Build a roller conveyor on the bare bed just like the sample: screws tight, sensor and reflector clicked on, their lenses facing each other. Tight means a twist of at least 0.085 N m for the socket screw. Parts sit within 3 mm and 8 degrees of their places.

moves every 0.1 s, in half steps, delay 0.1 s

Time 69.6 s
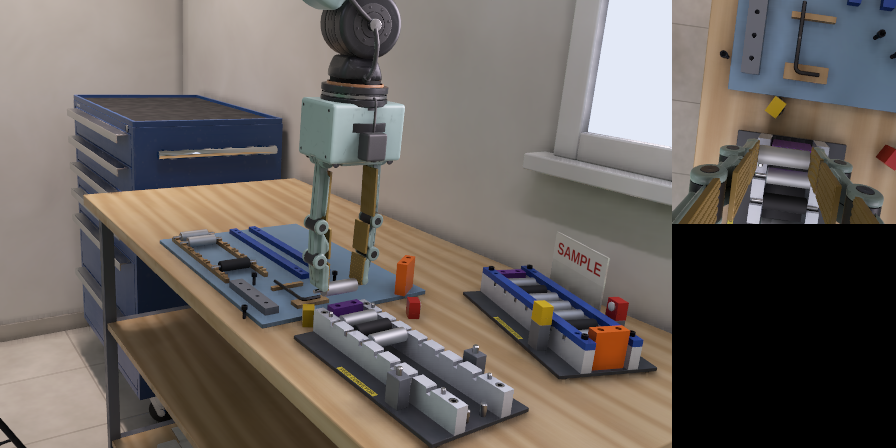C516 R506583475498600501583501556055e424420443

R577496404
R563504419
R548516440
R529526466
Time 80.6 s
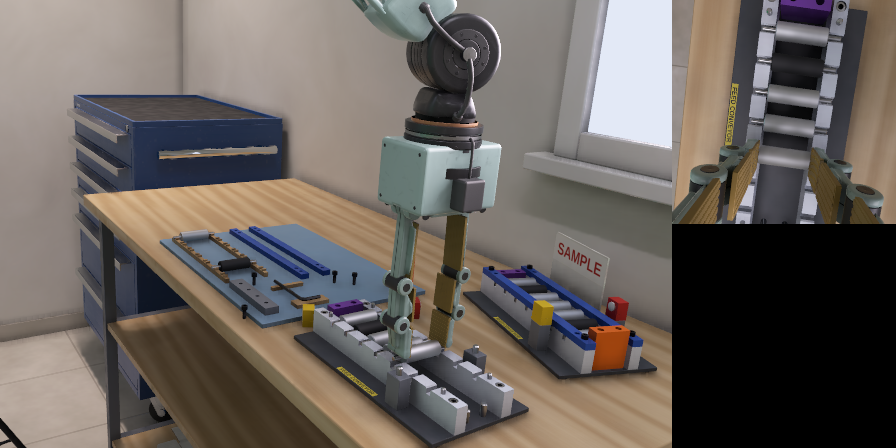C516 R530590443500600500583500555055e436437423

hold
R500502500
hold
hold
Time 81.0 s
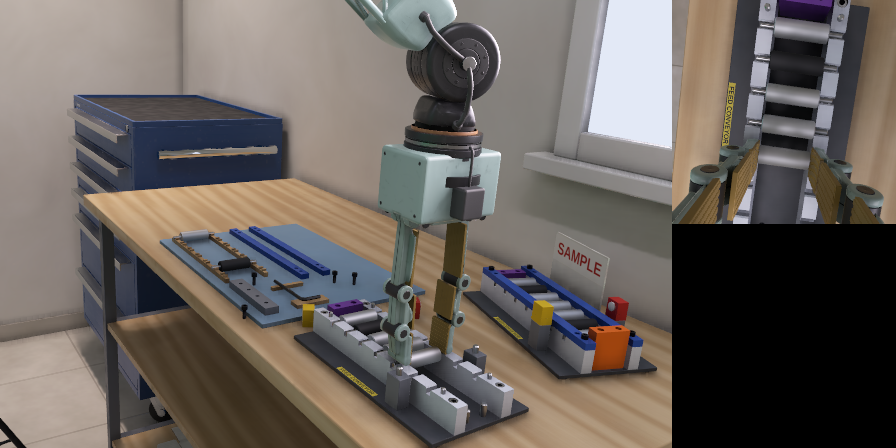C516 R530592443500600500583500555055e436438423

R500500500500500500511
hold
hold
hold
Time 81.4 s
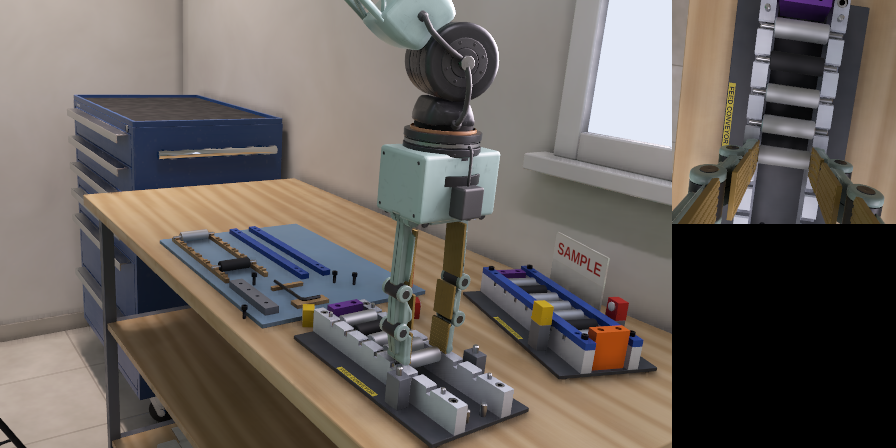C516 R530592443500600500583500555065e436438423

hold
hold
R500482500
R497464503
R486458517
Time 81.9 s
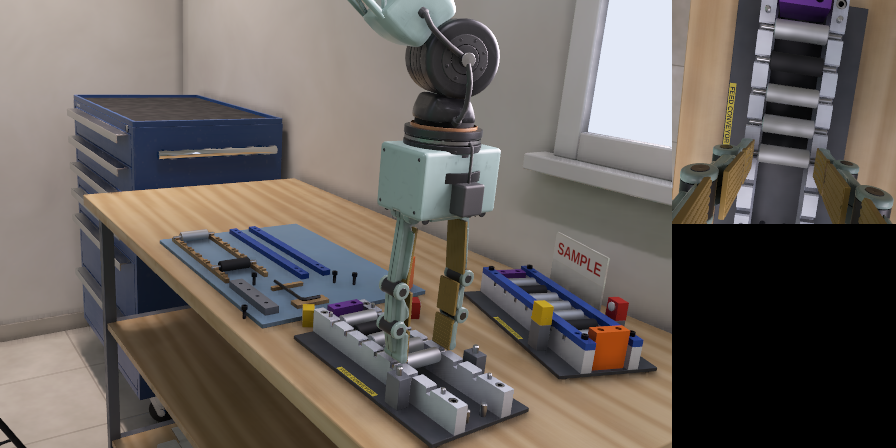C516 R530590443500600500583500555066e436437423

R471470536500500502503
R449488566500500502503
R431496588500500502503
R418502601
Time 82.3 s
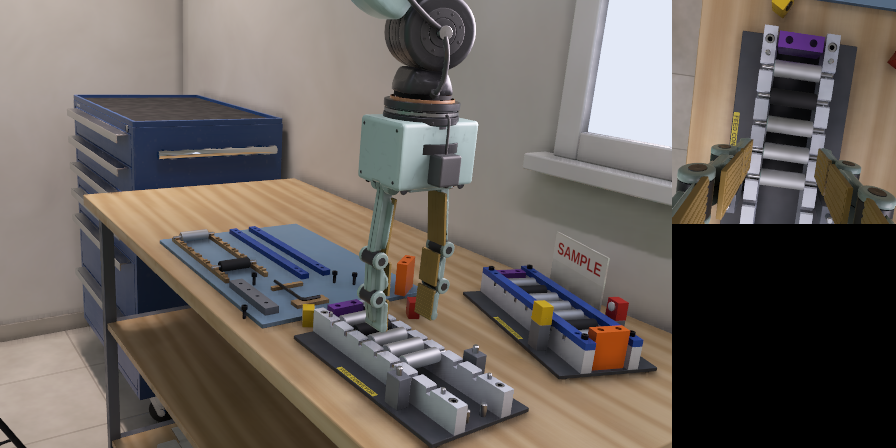C516 R520585455500600501583499555069e430427431

R417504605
R414504607
R414504607
R414502609
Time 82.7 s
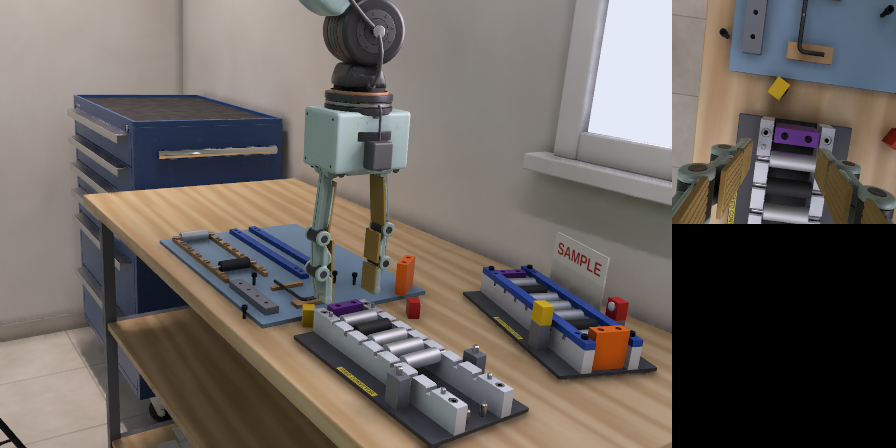C516 R504585475501600500583499555069e424421443

R414502609
R414504607
R414504607
R414504607
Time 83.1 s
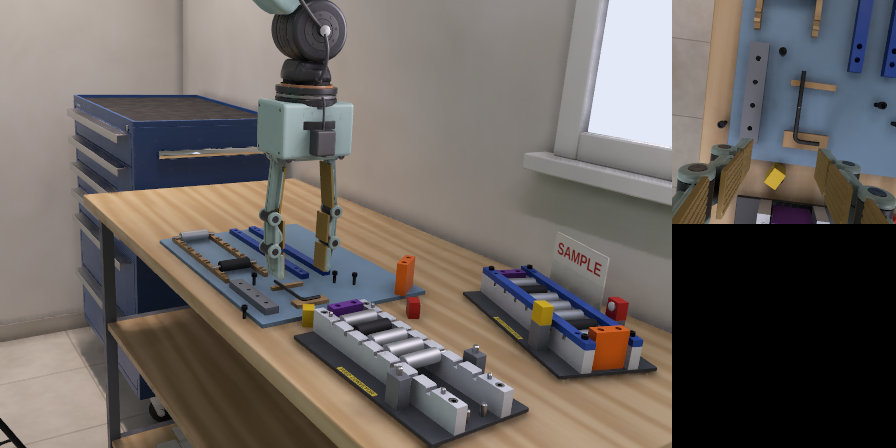C516 R486586497501600500583500555069e415416458

R416504607
R415504605
R417504603
R429506590
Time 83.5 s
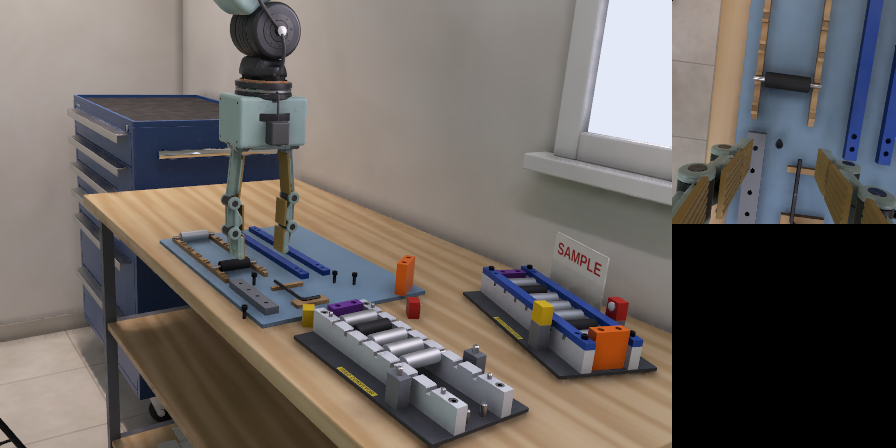C516 R468587520500600500583500555069e405414474

R443512573
R465518543
R483522520
R497516505
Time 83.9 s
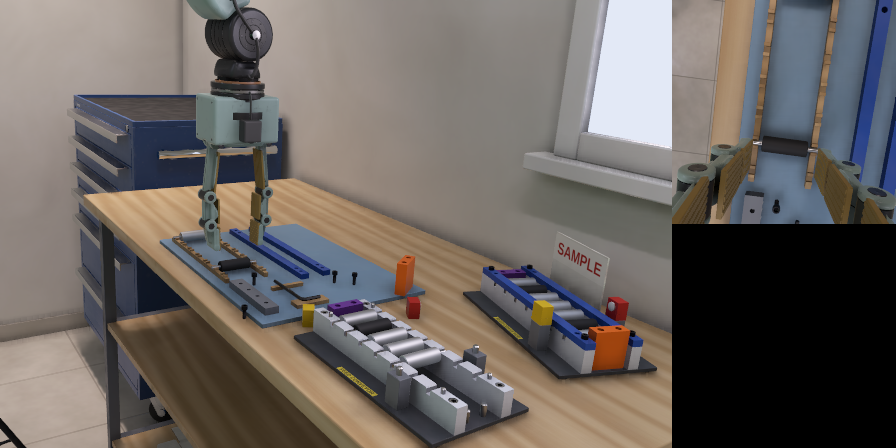C516 R457590533500600499583500555069e398416485

R500508502502500500500
hold
hold
R502512500
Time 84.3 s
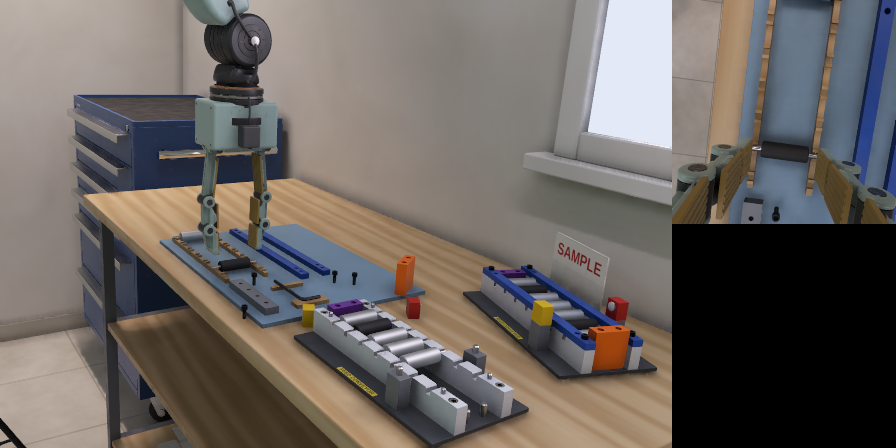C516 R457591534500600500583500555069e398417485

R502526500
R502530500
R500522500
R500512500
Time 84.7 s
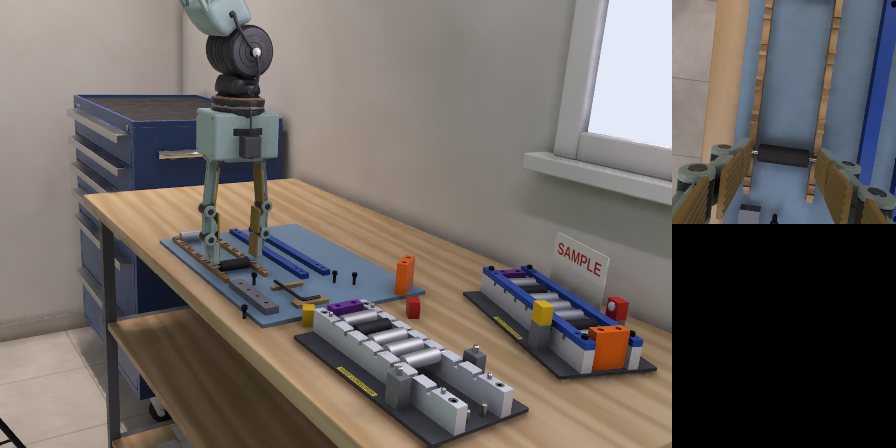C516 R457596534500600500583500555069e399420486

R500506500
hold
R500498500500500500475
R500500500
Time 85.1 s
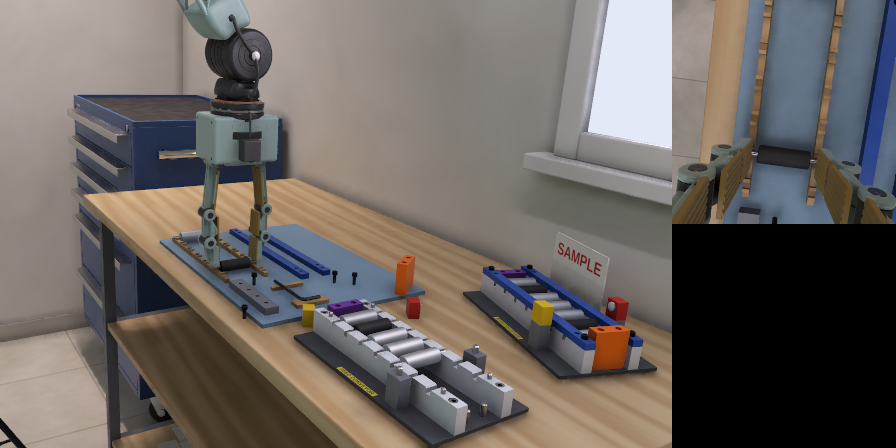C516 R457597534500600500583500555069e400421486

hold
hold
hold
hold
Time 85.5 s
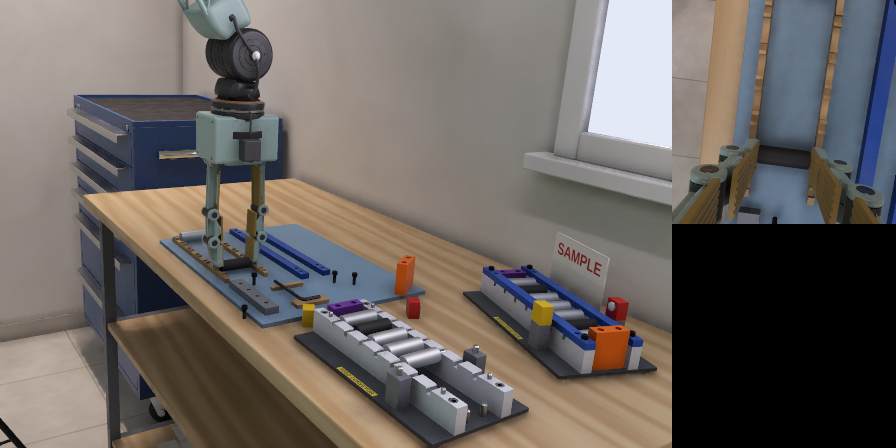C516 R457597534500600500583500555055e400421486

hold
hold
R500482500
R503462497
R515454481
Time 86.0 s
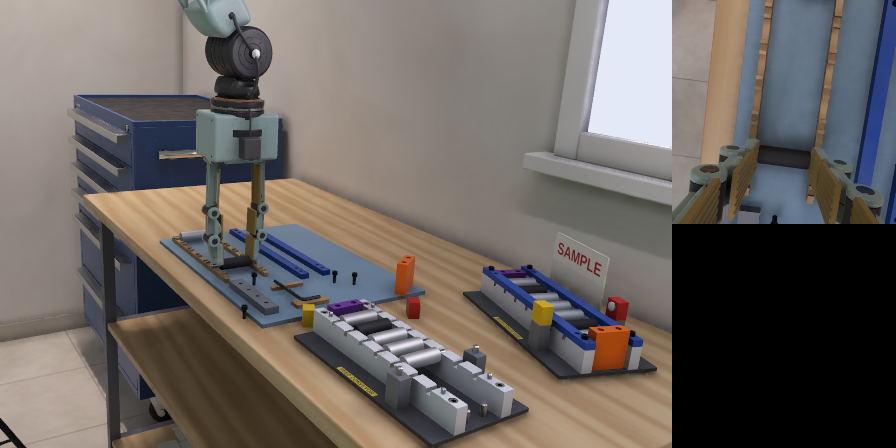C516 R457595534500600500583500555055e399420486

R529464464
R551478436
R568484414
R578488400
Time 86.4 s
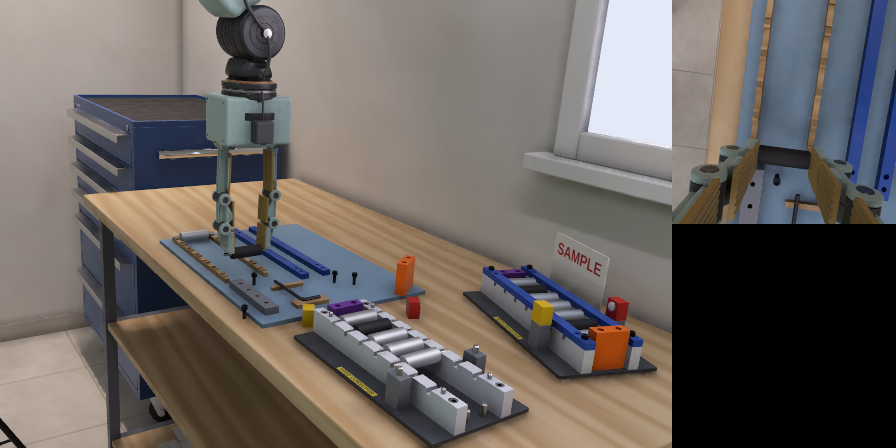C516 R465588524500600500583500555055e401415480

R581488394
R583486395
R585486395
R583488395
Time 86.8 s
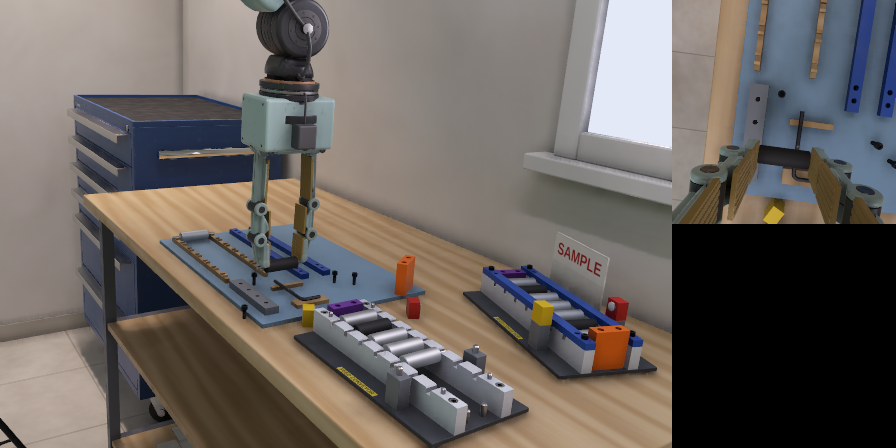C516 R484585499499600501583501555055e413415460

R583488395
R582488392
R584488393
R583488395
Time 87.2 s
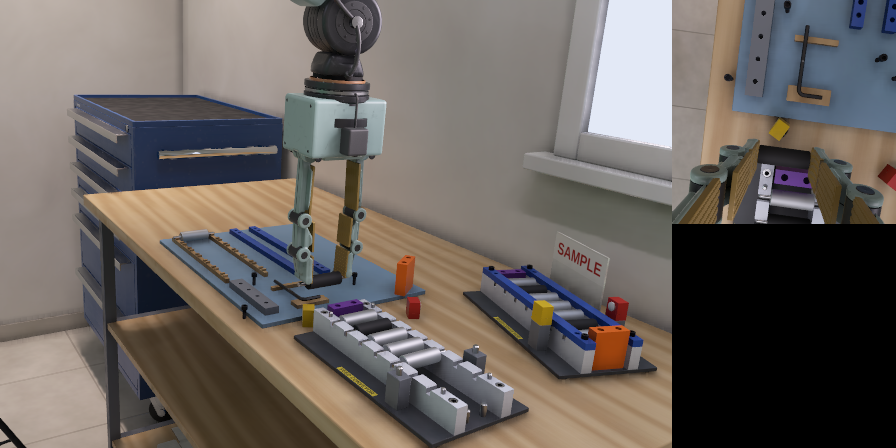C516 R502582476499600501583501555055e422418445

R583488395
R583488395
R583490395
R582492399
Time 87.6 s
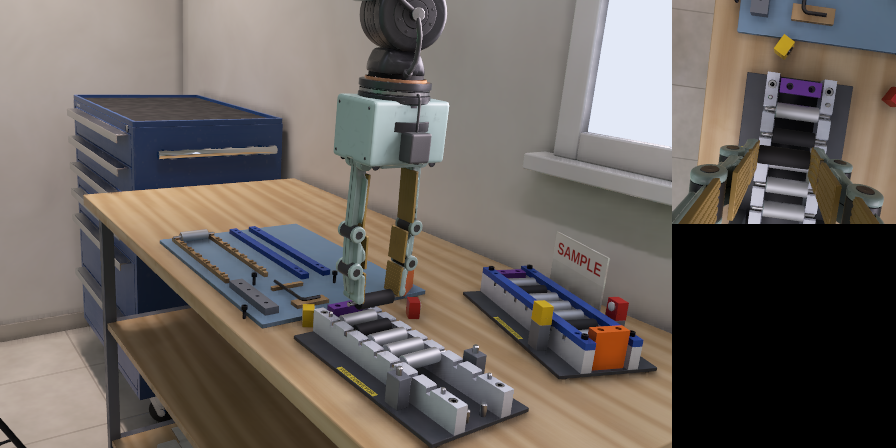C516 R520579454498600501583501555055e430424430

R578496402
R563516421
R545536443
R526542471
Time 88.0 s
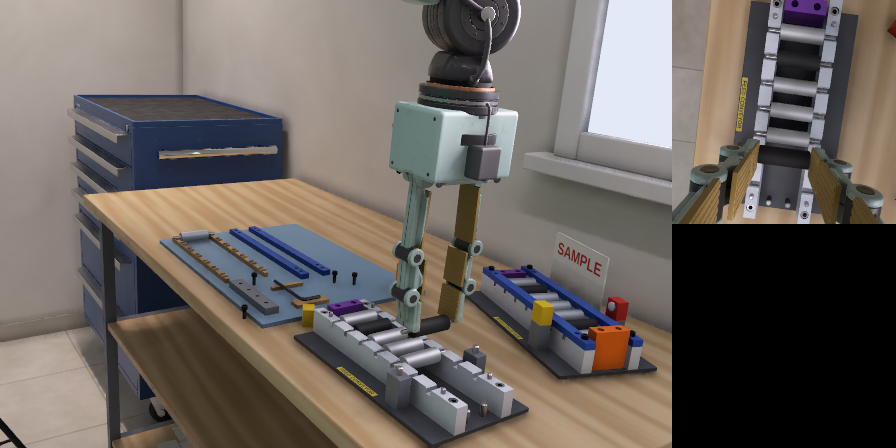C516 R532581438498600501583501555055e435432420

R511534490
R502518500
hold
hold
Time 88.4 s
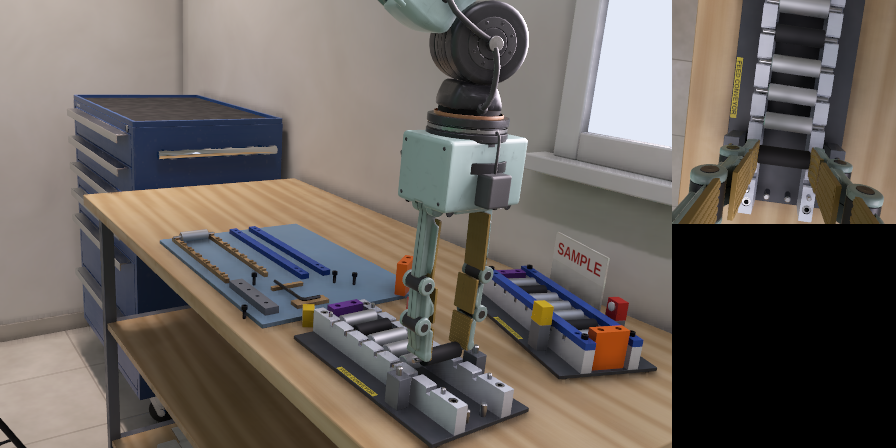C516 R535587436500600500583500555055e437438419

hold
R500508500
R500516500
R500520500
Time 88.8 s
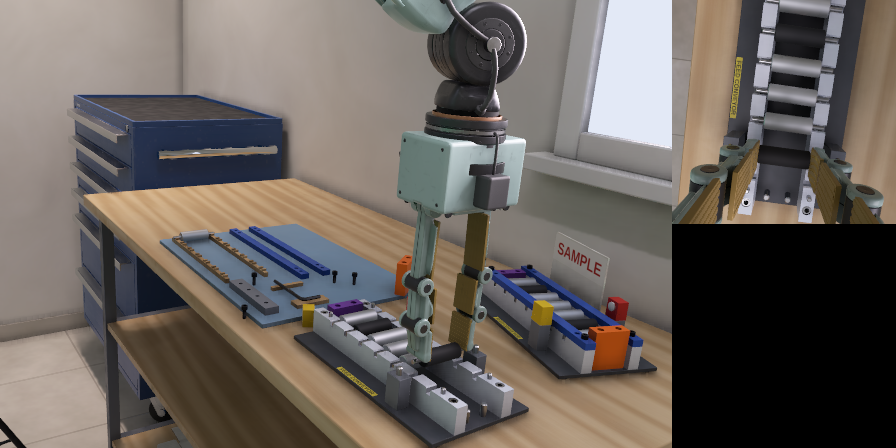C516 R534587436500600500583500555055e437438419

R498518501
R498516501
R500514500
R502508500
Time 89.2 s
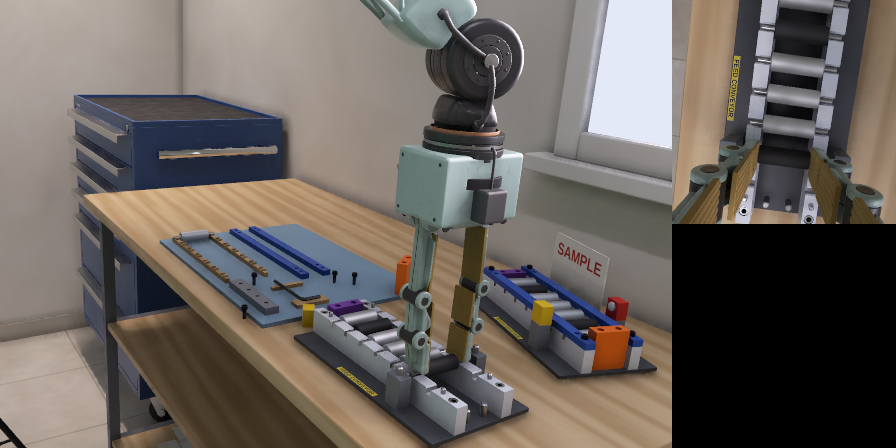C516 R534592436500600500583500555055e438441419

hold
R500500500
hold
R500500500500500500511
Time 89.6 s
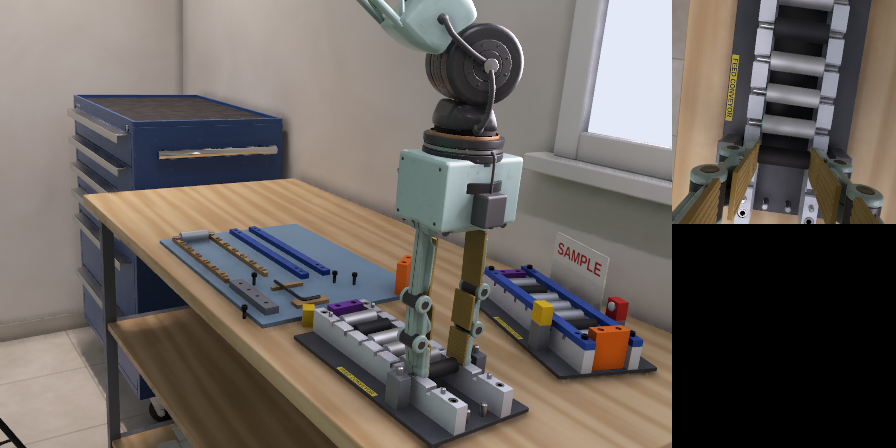C516 R534592436500600500583500555055e438442419

hold
hold
hold
hold
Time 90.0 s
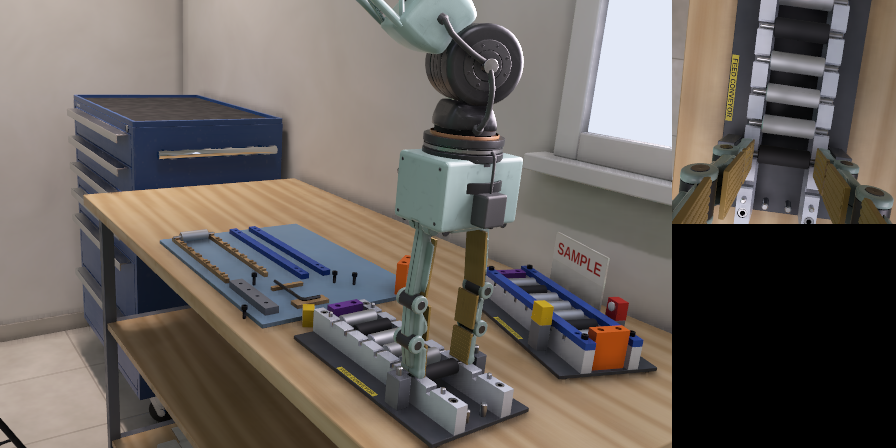C516 R534592436500600500583500555066e438442419

hold
R500480500
R497462503
R486456517
R471472536500500500503
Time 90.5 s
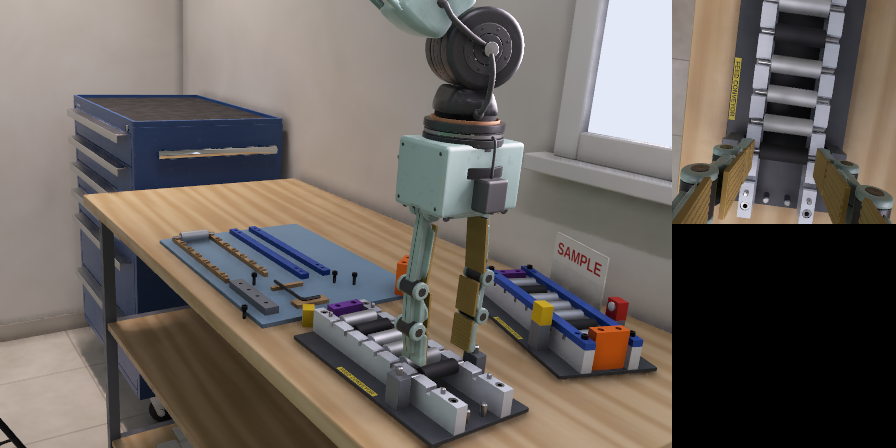C516 R533586437500600500583500555066e436436419

R453486567500500500503
R433496589500500502503
R423502603500500502503
R418504608
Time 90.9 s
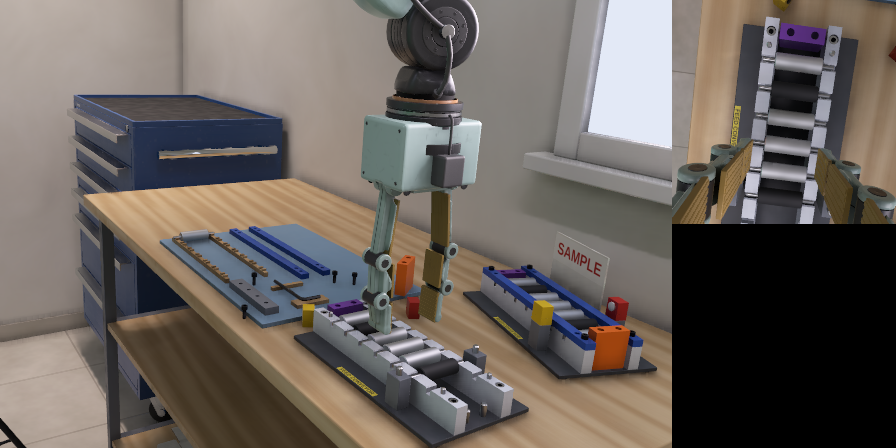C516 R521585454501600500584499555069e431427430

R418500610
R418502610
R418502610
R418500610
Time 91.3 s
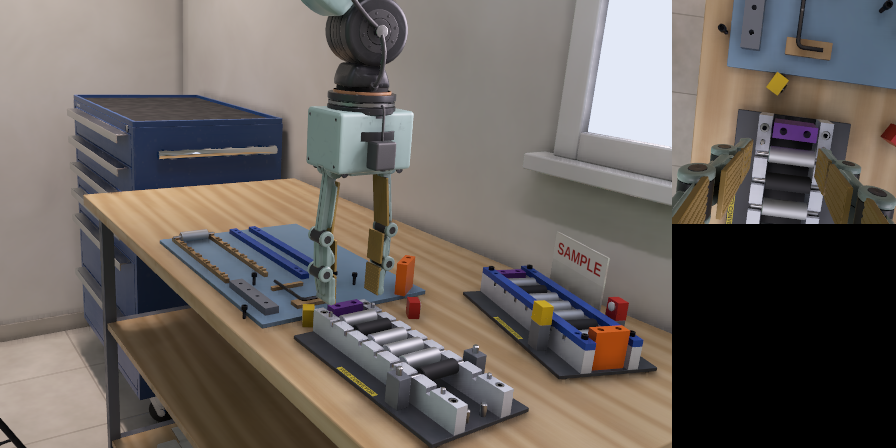C516 R503585477501600500584499555069e422420446

R418502610
R418504608
R418502608
R420502610501498502500
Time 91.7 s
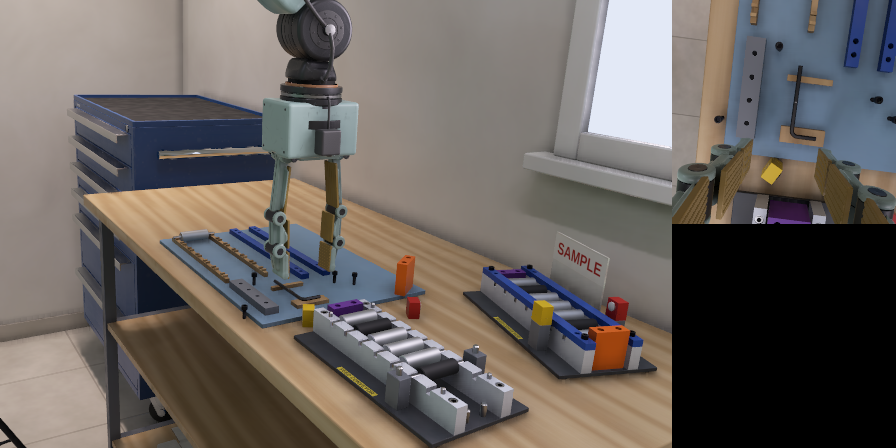C516 R486586500501600500584499555069e413416462

R418504610
R418504608
R418502608
R418502610
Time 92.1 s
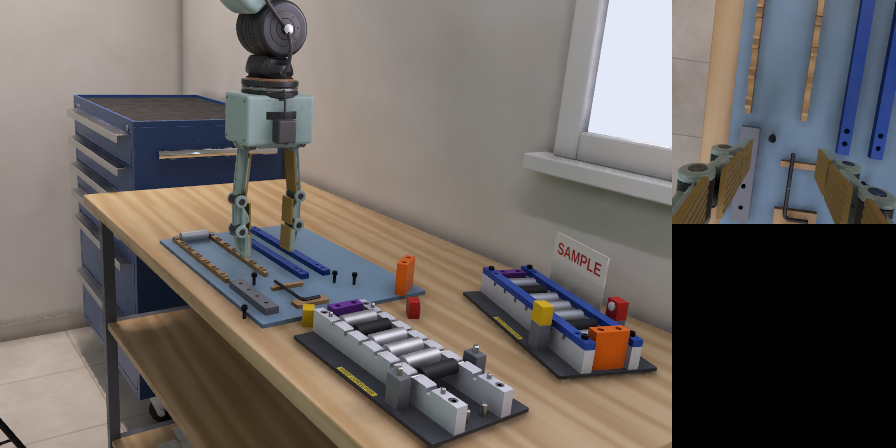C516 R471586520501600499583500556069e406415473

R418504610
R418504608
R418504608
R418502610
